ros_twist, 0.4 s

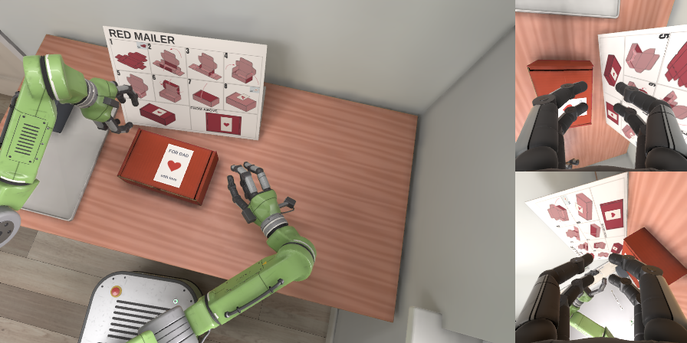R 533 -362 169, 74 63 -23, -45 21 -87, 22, tips 18 -19 146, 18 19 146, -18 19 146, -18 -19 147. L 638 -52 202, 24 -13 -96, 96 -10 26, 40, tips 19 28 146, 18 -28 147, -18 -28 147, -18 28 147. Base. Camera 298 -439 981, 29 4 -96, 15 -99 1

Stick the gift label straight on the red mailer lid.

finished: true
